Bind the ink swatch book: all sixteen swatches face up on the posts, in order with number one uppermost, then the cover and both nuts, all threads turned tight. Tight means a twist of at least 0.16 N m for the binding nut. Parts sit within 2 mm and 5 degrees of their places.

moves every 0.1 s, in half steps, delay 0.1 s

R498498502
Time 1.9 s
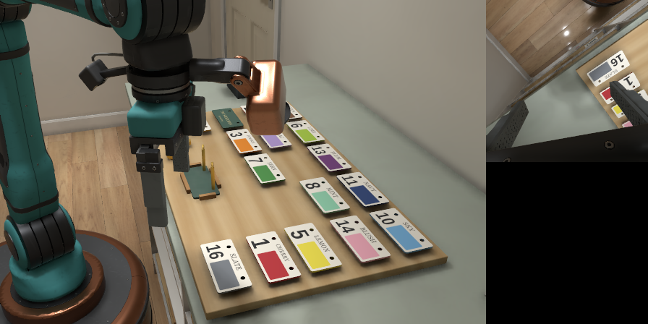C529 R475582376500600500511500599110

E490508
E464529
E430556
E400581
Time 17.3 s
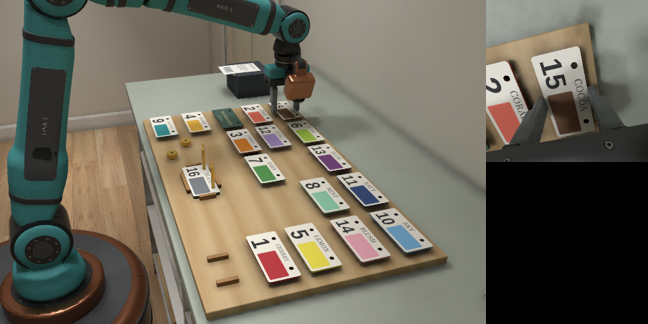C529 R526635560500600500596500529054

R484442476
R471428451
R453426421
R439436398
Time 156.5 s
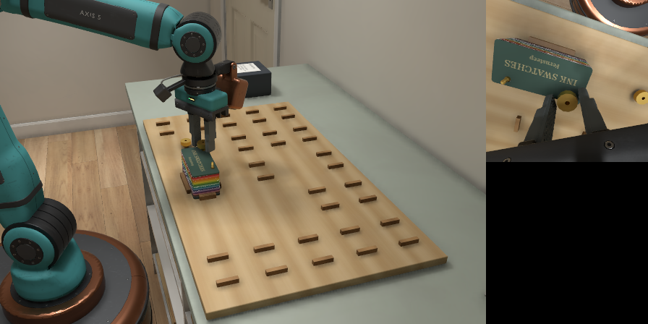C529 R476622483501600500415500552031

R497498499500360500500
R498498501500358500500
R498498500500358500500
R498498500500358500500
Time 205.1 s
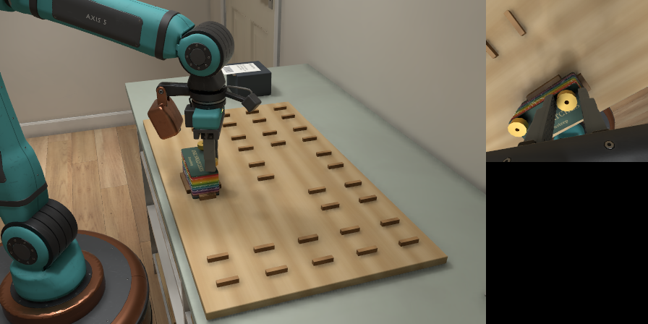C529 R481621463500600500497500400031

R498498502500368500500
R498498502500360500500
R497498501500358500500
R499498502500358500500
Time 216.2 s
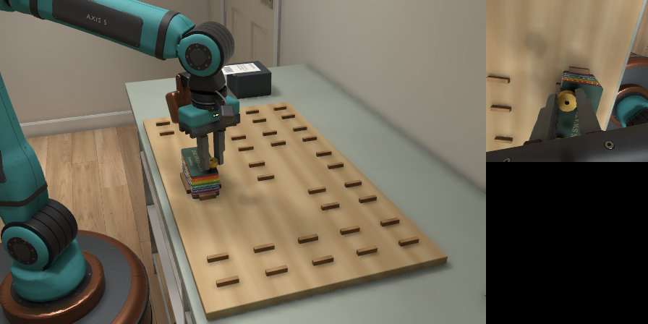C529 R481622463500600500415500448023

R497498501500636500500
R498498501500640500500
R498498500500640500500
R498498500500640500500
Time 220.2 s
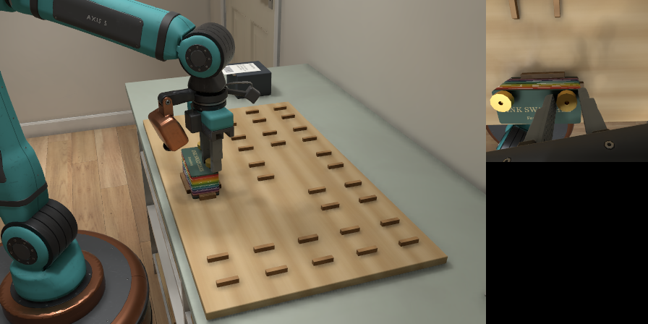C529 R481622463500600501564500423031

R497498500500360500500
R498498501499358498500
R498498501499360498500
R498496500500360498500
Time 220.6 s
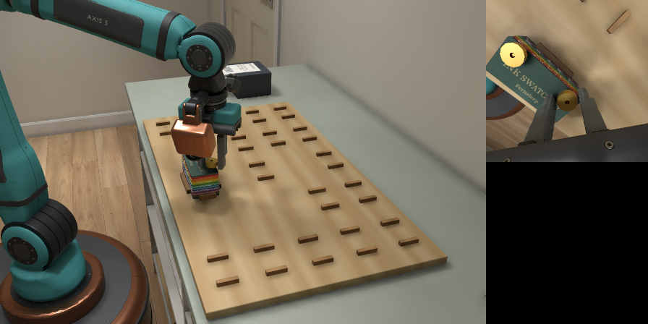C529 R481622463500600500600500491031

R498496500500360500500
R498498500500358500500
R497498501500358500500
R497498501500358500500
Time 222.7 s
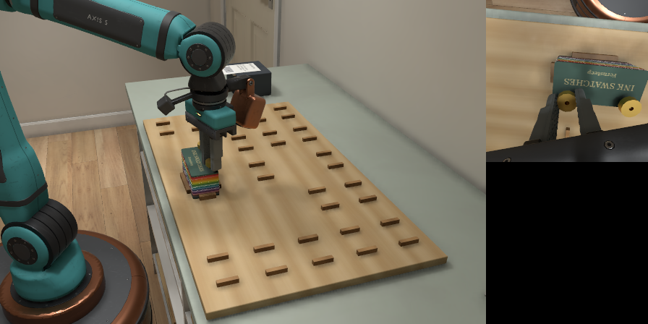C529 R481622463499600500456500590023

R497498501500646500500
R498498500500648500500
R498498500500648500500
R498498500500650500500
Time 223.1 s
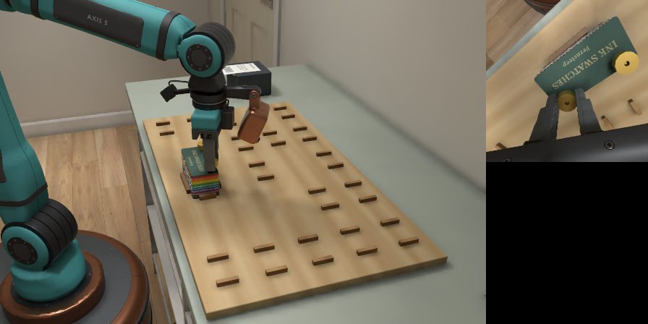C529 R481622463500600500534500594023

R498498501500650500500
R498498501498648501500
R497498500499638502500
R498498499499624502500
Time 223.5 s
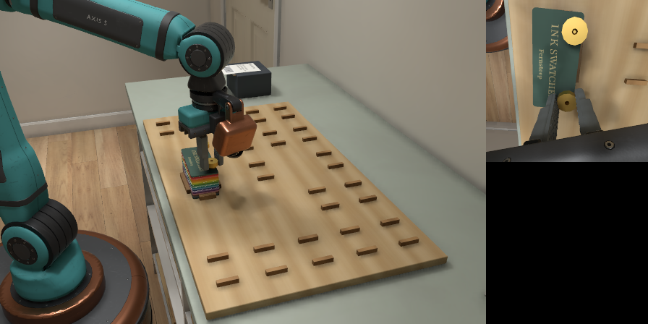C529 R481622463500600500592500538023

R498498499500606500500
R498498500500590500500
R498498500500574500500
R498498500500562500500
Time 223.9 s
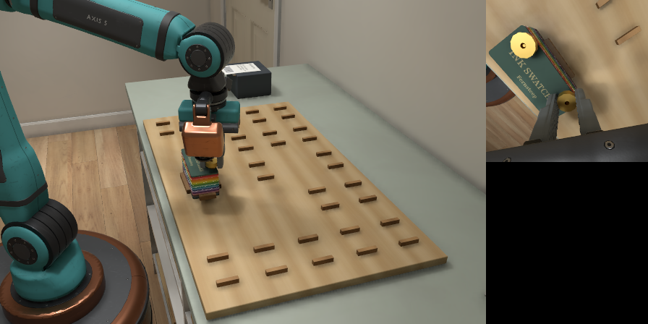C529 R481622463500600500598500480023

R498498500500544500500
R498498501500526500500
hold
hold
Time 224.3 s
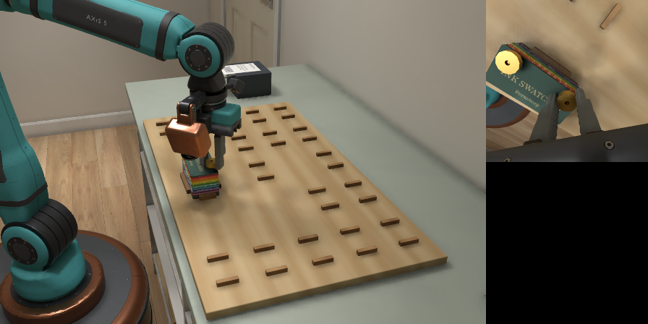C529 R481622463500600500591500459023

hold
R497498499500502500513
hold
hold
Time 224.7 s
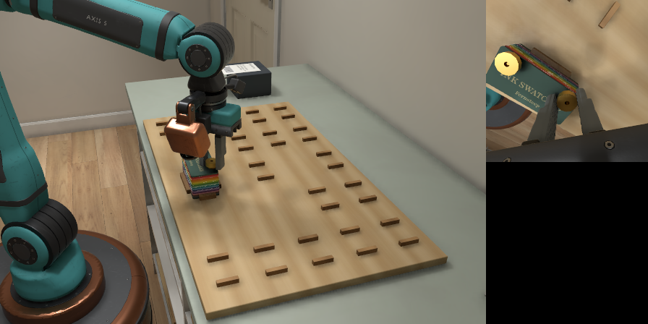C529 R481622463500600500591500458036

R498490501
R498476501500500500521
R498450501
R498424501500500500521
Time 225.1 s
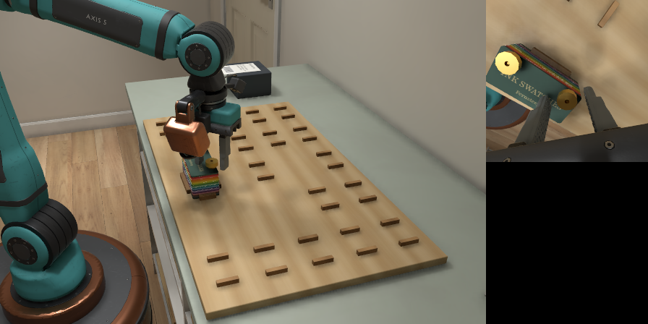C529 R481620463500600500590500457057

R498404501
R498398501
R498412501
R498436501
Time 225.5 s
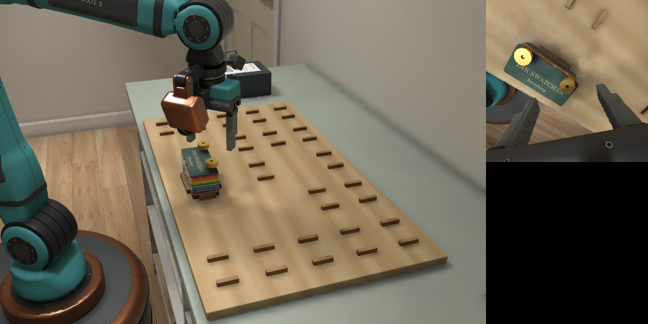C529 R481606463500600500590500457077

R498462501
R498480501
hold
hold
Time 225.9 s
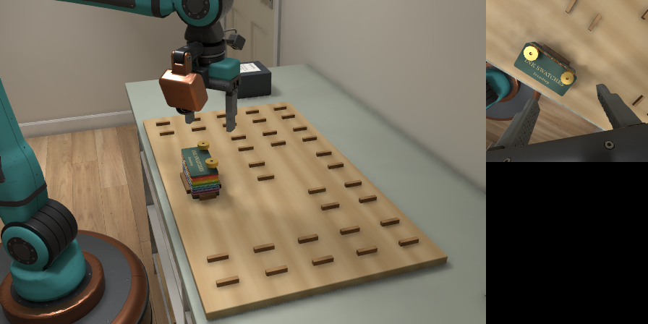C529 R481600463500600500590500457077

hold
hold
hold
hold
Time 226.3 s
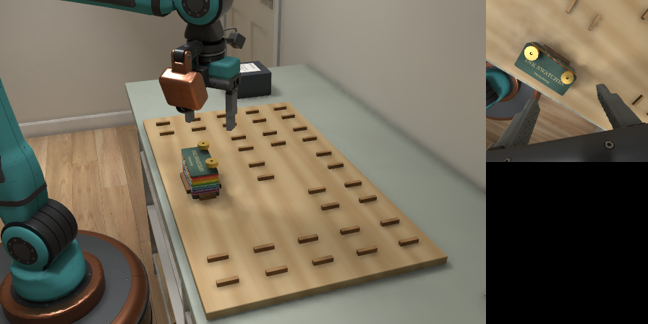C529 R481599463500600500590500457077

hold
hold
hold
hold
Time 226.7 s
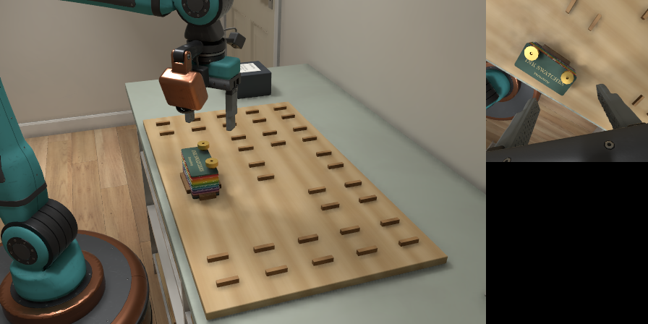C529 R481599463500600500590500457077

done
